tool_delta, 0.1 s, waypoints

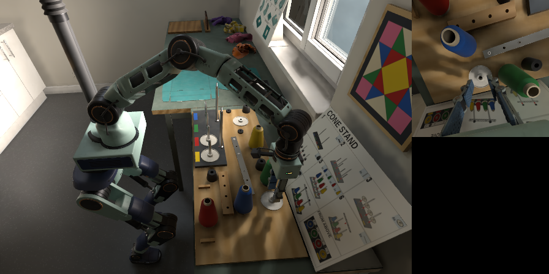R 207 655 443, -1 100 0, -6 0 100, 40. Base. Camera 727, -2 67 74, 100 3 0

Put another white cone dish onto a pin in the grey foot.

R500500530499501500500 B500500500
